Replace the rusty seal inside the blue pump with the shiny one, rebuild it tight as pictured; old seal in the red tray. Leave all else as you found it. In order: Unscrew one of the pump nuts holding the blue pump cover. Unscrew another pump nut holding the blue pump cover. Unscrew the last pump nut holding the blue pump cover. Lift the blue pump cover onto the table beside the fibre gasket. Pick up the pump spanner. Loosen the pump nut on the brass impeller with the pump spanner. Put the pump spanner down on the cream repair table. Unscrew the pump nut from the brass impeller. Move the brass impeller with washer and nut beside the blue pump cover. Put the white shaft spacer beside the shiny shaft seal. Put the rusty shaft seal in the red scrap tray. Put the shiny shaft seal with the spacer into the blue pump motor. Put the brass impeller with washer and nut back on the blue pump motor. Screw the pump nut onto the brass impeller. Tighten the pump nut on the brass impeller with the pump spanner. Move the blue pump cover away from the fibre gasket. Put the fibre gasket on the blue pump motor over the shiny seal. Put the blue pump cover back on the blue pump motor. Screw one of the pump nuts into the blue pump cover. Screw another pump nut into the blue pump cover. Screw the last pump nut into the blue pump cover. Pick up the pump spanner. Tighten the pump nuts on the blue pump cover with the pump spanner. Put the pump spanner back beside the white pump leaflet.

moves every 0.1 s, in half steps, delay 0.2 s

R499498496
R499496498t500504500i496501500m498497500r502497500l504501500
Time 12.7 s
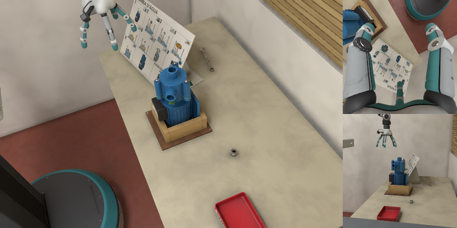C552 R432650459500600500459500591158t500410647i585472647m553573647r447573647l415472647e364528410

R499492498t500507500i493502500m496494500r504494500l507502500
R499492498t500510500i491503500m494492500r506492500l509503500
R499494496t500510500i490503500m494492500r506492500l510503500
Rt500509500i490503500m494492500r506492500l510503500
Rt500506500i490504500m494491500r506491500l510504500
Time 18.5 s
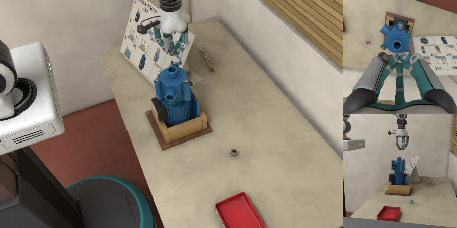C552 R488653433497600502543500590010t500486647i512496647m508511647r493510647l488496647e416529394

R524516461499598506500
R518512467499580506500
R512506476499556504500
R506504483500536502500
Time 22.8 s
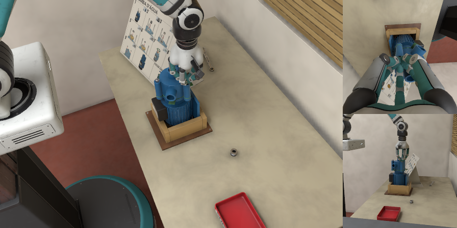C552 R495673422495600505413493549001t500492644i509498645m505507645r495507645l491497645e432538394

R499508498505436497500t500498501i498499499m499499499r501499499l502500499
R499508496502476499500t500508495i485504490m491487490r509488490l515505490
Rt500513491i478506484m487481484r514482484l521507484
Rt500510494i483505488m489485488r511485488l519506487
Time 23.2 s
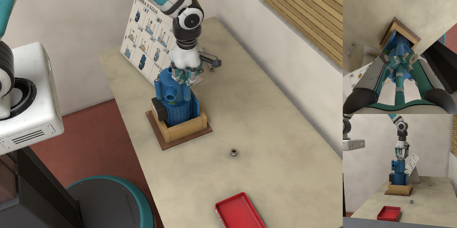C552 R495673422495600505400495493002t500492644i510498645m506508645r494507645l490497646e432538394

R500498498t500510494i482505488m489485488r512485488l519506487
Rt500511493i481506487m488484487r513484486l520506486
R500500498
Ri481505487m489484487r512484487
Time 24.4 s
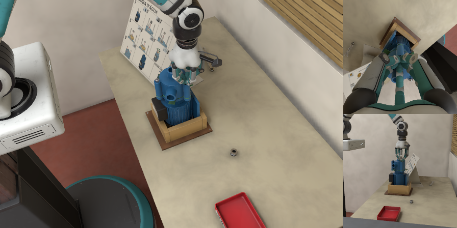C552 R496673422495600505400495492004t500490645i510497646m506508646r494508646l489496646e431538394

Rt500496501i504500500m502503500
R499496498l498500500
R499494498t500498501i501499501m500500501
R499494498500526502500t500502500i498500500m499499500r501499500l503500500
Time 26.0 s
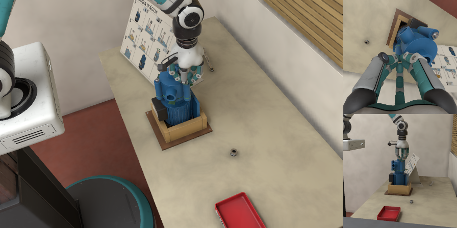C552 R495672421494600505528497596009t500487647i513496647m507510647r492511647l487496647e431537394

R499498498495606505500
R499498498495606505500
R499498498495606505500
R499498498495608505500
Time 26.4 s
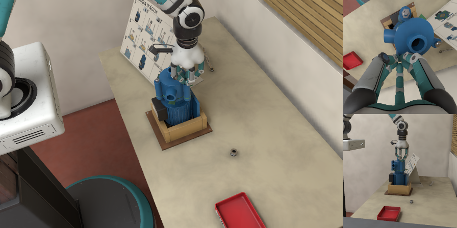C552 R496672421495600505588503547009t500487647i513496647m508510647r492511647l487496647e431538394

R499498498495608505500
R499498498495606505500
R499498498495606505500
R499500498495606505500
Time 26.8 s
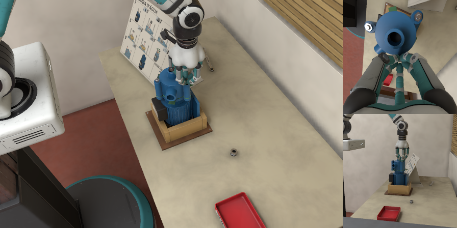C552 R496672421495600505595507469009t500487647i513496647m508510647r492511647l487496647e431537394

R499500498495606505500
R499498498495608505500
R499498498495608505500
R499498498495606505500
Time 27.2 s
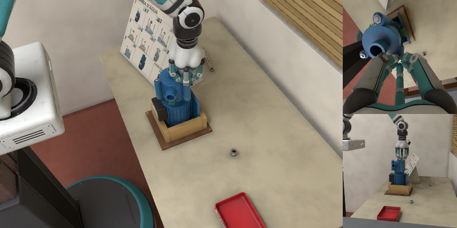C552 R496672421495600505544507411009t500487647i513496647m508510647r492511647l487496647e431538394

R499498498495606505500
R499498498495606505500
R499498498495608505500
R499498498495608505500
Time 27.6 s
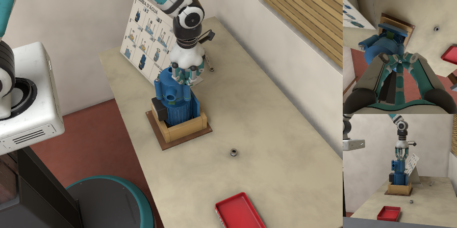C552 R496672421495600505467503406009t500487647i513496647m508510647r492511647l487496647e431538394

R499498498495594505500
R498498500497554503500
hold
hold
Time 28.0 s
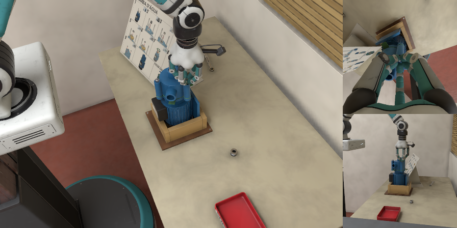C552 R496672421494600505413497451009t500487647i513496647m507510647r492511647l487496647e431538394

hold
R499508496
R499514496500492498500
R499510498503456497500
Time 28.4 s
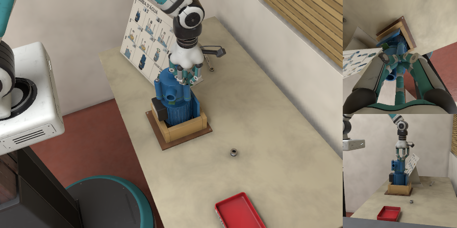C552 R496672422494600505412497453009t500487647i513496647m508510647r492511647l487496647e431538394

R499504498505418497500
R499504498505400495500l501501499
R499502498505394495500r501499499l502501499
R497502497505394495500i499501499m500499499r501498499
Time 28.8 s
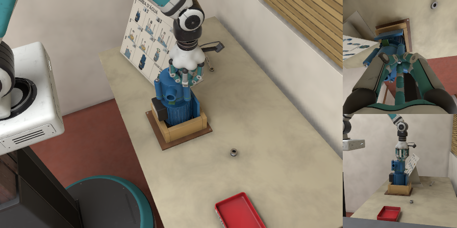C552 R496674422494600505437500422010t500487647i513496647m508511647r492511647l487495647e432538394

R497502497505394495500m500499499l502502499
R497502497505394495500i499500499r502498499
R499502496507394496500l502503499
R499502496507394496500t500502499r502498499
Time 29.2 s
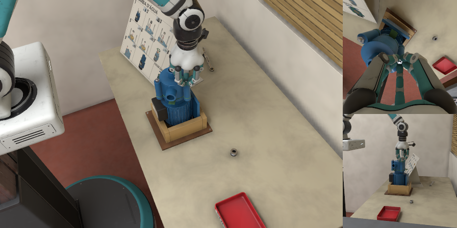C552 R496674422494600504510505401011t500487647i513496647m508511647r492511647l487495647e432538394

R499502496506394493500r502497499
R499502498506394493500i498501500l503504499
R499502498505394495500i498501499m499498499
R499502498505394495500
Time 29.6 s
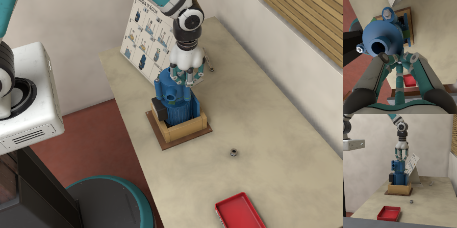C552 R496674422495600505577507437010t500486647i513496647m508511647r492510647l487495647e432538394

R499502498505394495500t500503498i497500498r503499498l503502498
R499502498507394496500i496499499
R499502498507394496500t500504498
R499502498505394495500
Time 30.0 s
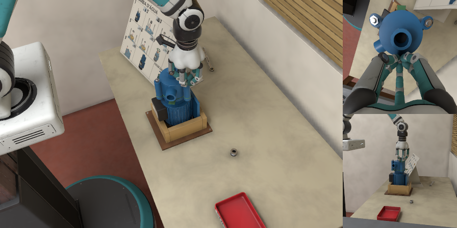C552 R496674422495600504599505510010t500486647i514497647m508511647r492510647l488496647e432538394

R499502498505394495500r503498499l503502498
R499502498505394495500i496499498m499497499
R499502496506394493500i495499498
R499502496506394493500i495498498
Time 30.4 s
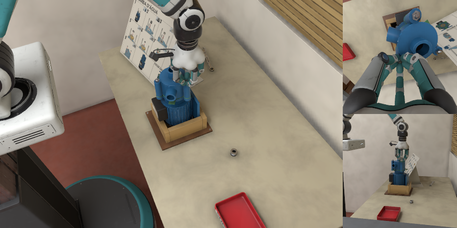C552 R496674422494600505564500577010t500487647i513497647m508511647r492510647l488496647e432539394

R499502498505394495500t500504498
R499502498505394495500m498496498
R499502498507394496500i494498497
R499502498508394494500
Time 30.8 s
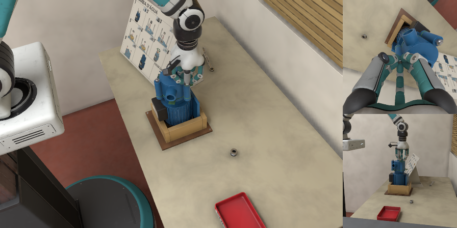C552 R496674422494600504492495600010t500487647i513497647m508511647r493511647l488497647e432539394

R499502498506394493500l504501498
R499502498506394493500t500504499m499495498r502497498
R499502498505394495500i494499498l504500498
R499502496505394495500i493499498
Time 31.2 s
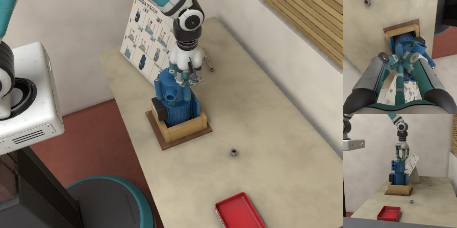C552 R496674422495600505424493565010t500487646i513496647m507511647r493511647l488497647e432538394

R499502498505402495500
R497502497505440497500
Ri494500497m499494497r503497497
Rt500504497
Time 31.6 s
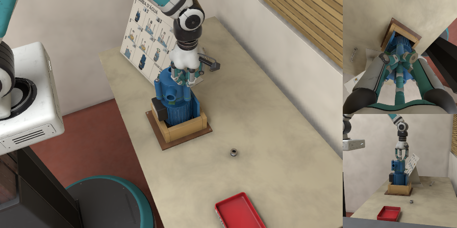C552 R496674422494600505400494499010t500487647i512495647m507512647r492511647l488497647e432539394

R499502498m499494497r504496497l505500498
R499500498m499493497
R499492498i494501497r504496498
R499486498500510500500
R499486498498548501500
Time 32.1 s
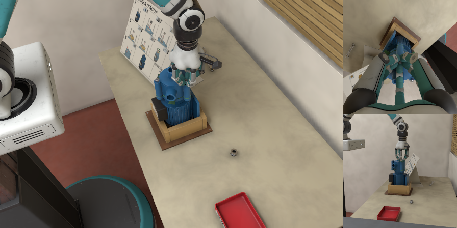C552 R496674422494600505400494495010t500487646i512495647m507511647r492511646l487496647e432538394

R497494497495586503500t500502499i497501498m498496498r501499499l502500499
R499498498495602505500t500500501i500501500m499501500r499501501l499500500
R499498498494606507500t500499501i501501501m499502501
R499498498494606507500i501501500
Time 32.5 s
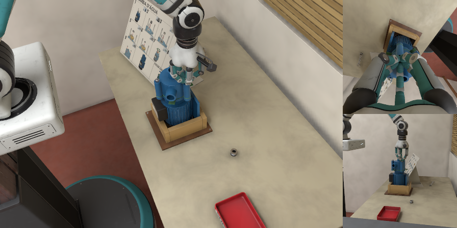C552 R495672421495600505404494529006t500488646i511495646m508508646r494509646l489496646e431537394

R499500498495606505500m500501500
R499500498493606504500
R499498498493606504500
R500498498495606505500
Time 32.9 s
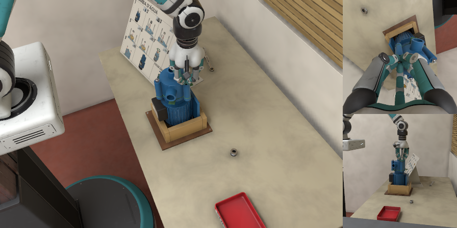C552 R495672422494600505453493588009t500487647i512496647m508510647r493510647l488496647e431537394

R499498498495606505500
R499498498495606505500
R499498498495606505500
R499498498495606505500
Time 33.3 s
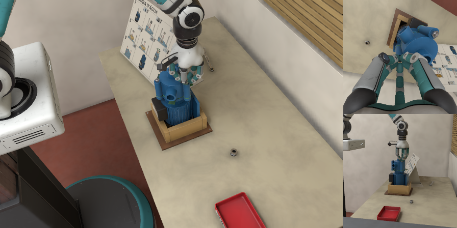C552 R496672421495600505530497595009t500487647i513496647m508511647r493510647l488496647e431538394

R499498498495606505500
R499498498495606505500
R499498498495608505500
R499500498495608505500
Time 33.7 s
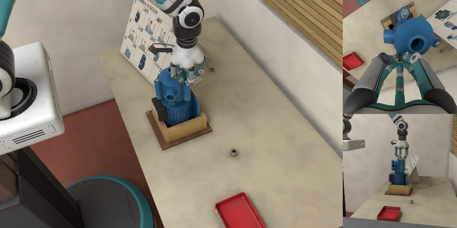C552 R496672421495600504589503546009t500487647i513496647m508511647r493510647l488496647e431537394

R499500498495606505500
R499498498495606505500
R499498498495606505500
R499498498495606505500
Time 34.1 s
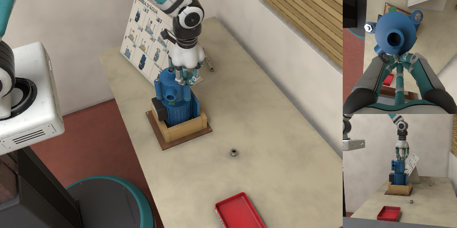C552 R495672421494600504595507468009t500487647i513496647m508511647r493510647l488496647e431538394

R499498498495606505500
R499498498495606505500
R499498498495606505500
R499498498495606505500
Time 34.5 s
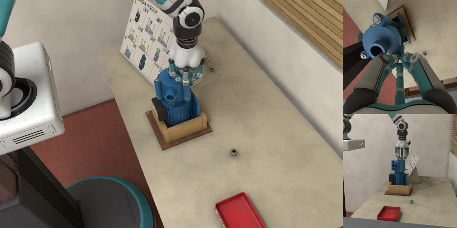C552 R495672421494600505543507410009t500487647i513496647m508511647r493510647l488496647e431538394

R499498498495606505500
R499498498495606505500
R499498498493606504500
R499498498493604504500
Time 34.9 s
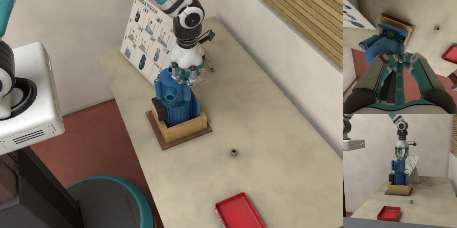C552 R495672421494600505466503406009t500487647i513496647m508511647r493510647l488496647e431538394

R499498498495574503500
R499500498500534502500
R499500498500508500500
R500498498
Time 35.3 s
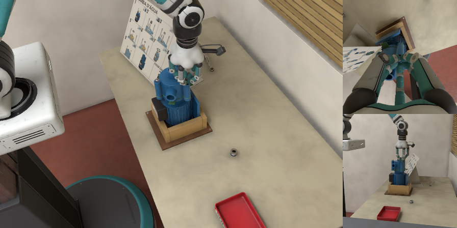C552 R495672421494600504414497450009t500487647i513496647m508511647r493510647l488496647e431537394

hold
R499504498
R499514498500498500500
R499512498502468499500
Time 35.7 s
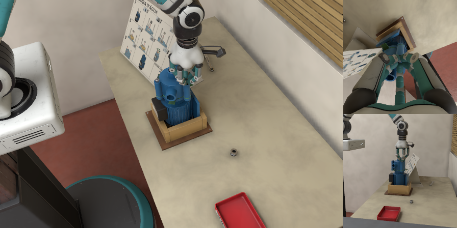C552 R496672421494600505412497453009t500487647i513496647m508511647r493510647l488496647e431538394

R499506498505428497500
R499504498505402495500m499499500l501501500
R499502498505396495500t500501499i499500500
R497502495505394495500
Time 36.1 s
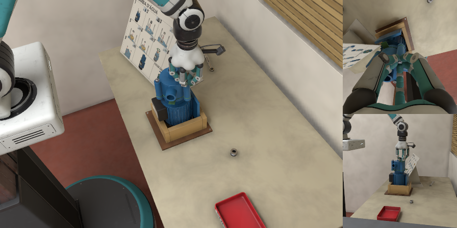C552 R496674422494600505426499433011t500487647i513496647m508511647r492511647l487495647e432538394

R497502495507394496500t500502499r502499499
R497502497507394496500i498500499m500498499r502498498l502503499
R499502498506394493500t500503499r502498498l502504499
R499502496506394493500i497500499m500497499
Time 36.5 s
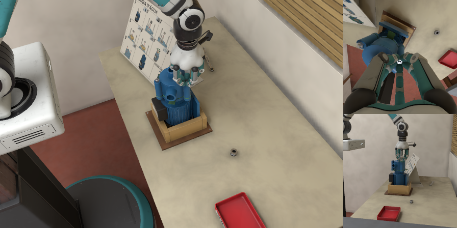C552 R496674422494600505494504400011t500486647i513496647m507511647r491511647l487494647e432538394

R499502496505394495500l502504499
R499502496505394495500r503498499l502504499
R499500498505394495500t500504498i496500499m500497499
R499500496505394495500i496500498l503503498
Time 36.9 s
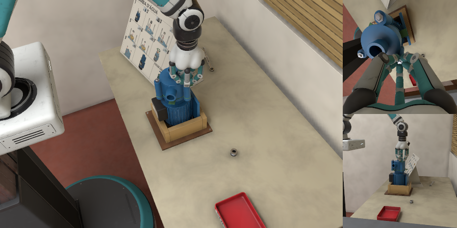C552 R496674422495600505566507425011t500486647i513496647m507511647r492510647l488495647e432538394

R499500496507394496500
R499500496507394496500
R499500496505394495500t500505498i495499498m500497498
R499500498506394493500m499496498l503502498
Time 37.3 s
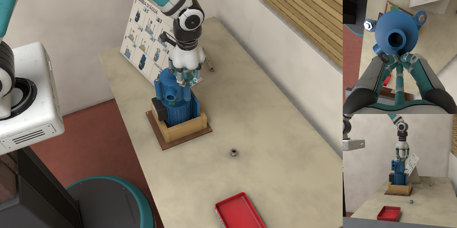C552 R496674422494600505600506494010t500486647i513497647m508511647r492510647l487497647e432538394

R499500498506394493500r502498498
R499500498505394495500t500505497i494499497
R499500498505394495500l503501498
R499500498505394495500
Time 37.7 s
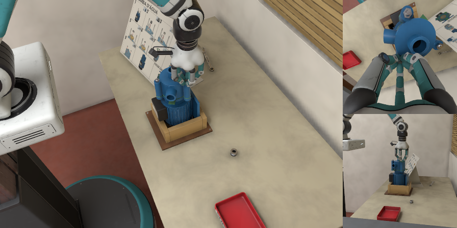C552 R496674422495600505575501566010t500487647i513497647m508511647r493511647l488497647e432538394

R499500498506394493500i494499497r502497498
R499500498506394493500m498495497
R499500498505394495500i493499497l504501498
R499500498505394495500r503496498l504500498
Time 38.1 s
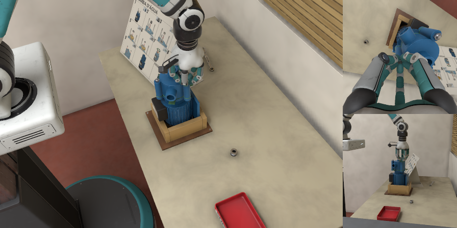C552 R496674422495600505507496600010t500487647i513496647m508511647r493511647l487497647e432538394

R499500498505396495500
R499498498507396496500m498494498
R499500498507396496500
R499500496506396493500i493501497m498493497r503496498l504500498
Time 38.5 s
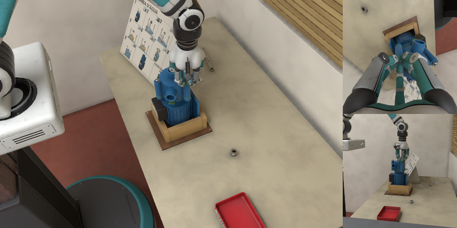C552 R496674422494600504434493575010t500488646i512495647m508512647r492511647l487496647e432538394

R499500498506398493500i494502497
R499500498505430497500i494502497m499493497l505500498
R499500498502472499500m499493497r504496497l505501498
hold
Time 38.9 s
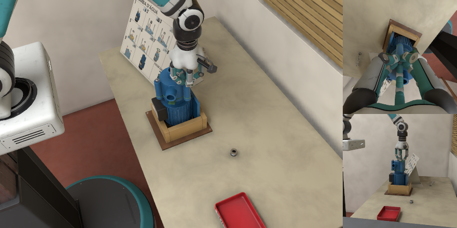C552 R496674422495600505400494508010t500487646i512495647m507511647r491510647l487496647e432538394

Rm499492497r505496497
R499498498500500500500
R499492498i493502497m498492496
R499484496500504500500r505496497
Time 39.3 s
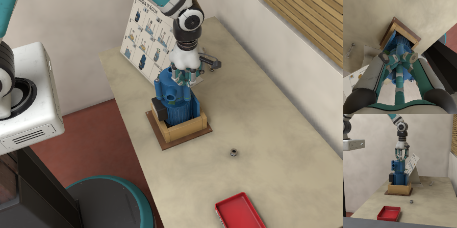C552 R495674422495600505400495495010t500487646i512495647m508511647r491510647l488496647e432538394

R499484496498536501500i493503497r505496497l506501498
R499492498495576503500t500503499i495503497m498495497l504501498
R498498500495598505500t500500501i500501499m499501500r500501500l500501500
R500498498495604505500t500499501i501501500m500502501r499501501l499500500
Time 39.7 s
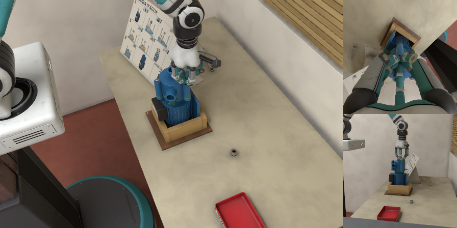C552 R495672421494600505400494505006t500489646i510495647m508508646r494509646l489496646e431537394

R500498498495606505500l499500500
R499500498495606505500r499500500
R499500498495604505500
R499498498495604505500
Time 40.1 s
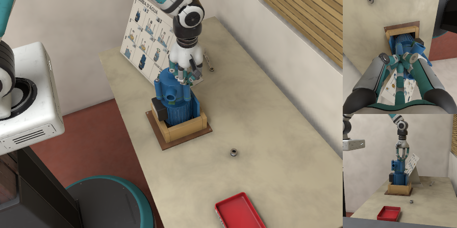C552 R496672421495600505431493572009t500488647i512496647m508510647r493511647l488496647e431537394

R499498498495604505500
R499498498495604505500
R499498498495604505500
R499498498495604505500
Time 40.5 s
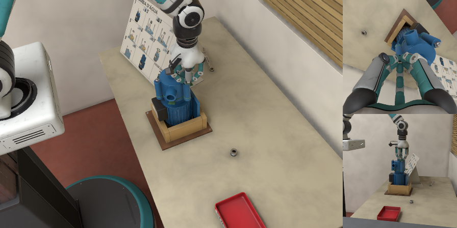C552 R496672421495600505502495600009t500487647i512496647m508510647r492511647l488496647e431537394

R499498498495604505500
R499498498495604505500
R499498498495604505500
R499498498495604505500
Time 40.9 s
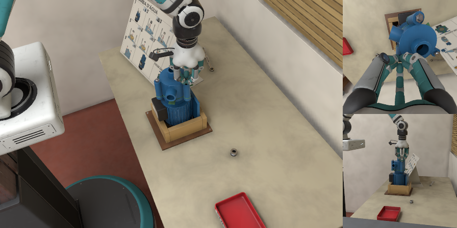C552 R496672421495600505572501570009t500487647i512496647m508510647r492511647l488496647e431537394

R499498498495604505500
R499500498495606505500
R499500498495606505500
R499498498495604505500
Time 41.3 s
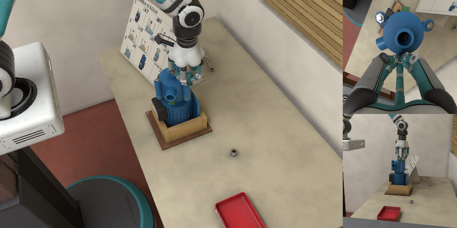C552 R496672421495600504600505499009t500487647i512496647m508510647r492511647l488496647e431537394

R499498498495604505500
R499498498495604505500
R499498498495604505500
R499498498495604505500
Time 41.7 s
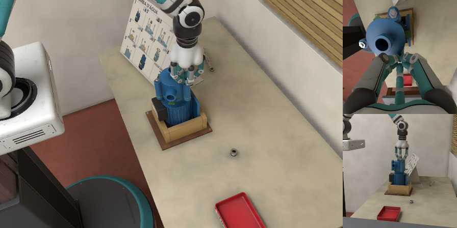C552 R496672421494600504570507429009t500487647i512496647m508510647r492511647l488496647e431537394

R499498498495604503500
R499498498495604503500
R499498498495604505500
R499498498494604507500
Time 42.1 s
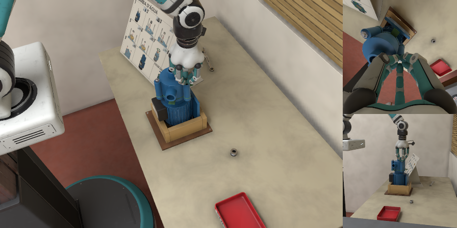C552 R496672421494600505500505400009t500487647i512496647m508510647r492511647l488496647e431537394

R499498498495604505500
R499498498495600505500
R499498498495566503500
R500500498498526501500
